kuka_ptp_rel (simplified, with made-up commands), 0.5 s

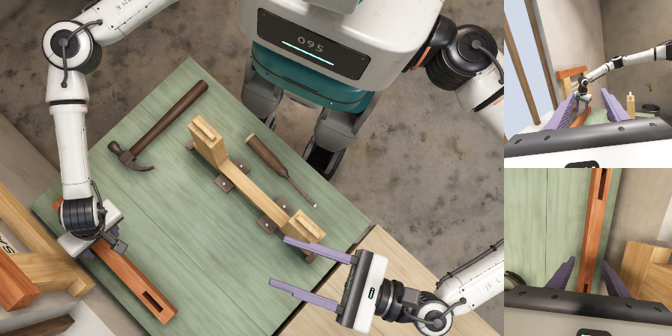R joints 85 31 -104 62 -98 64 -37, 640 -271 103, 23 -7 -97, 93 -29 24, 64. L joints 86 65 -97 96 6 52 -104, 494 120 397, 13 -99 0, -99 -13 0, 64. Torso joints 384. Base. Camera 513 68 1144, -19 -9 -98, -44 90 0

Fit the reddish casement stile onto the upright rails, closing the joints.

R: PTP_REL {A1 -4.68, A2 -3.57, A3 0.23, A4 -8.31, A5 0.24, A6 -3.86, A7 -3.82}
L: PTP_REL {A1 0.33, A2 -0.06, A3 -0.57, A4 -0.07, A5 0.35, A6 0.06, A7 -0.36}
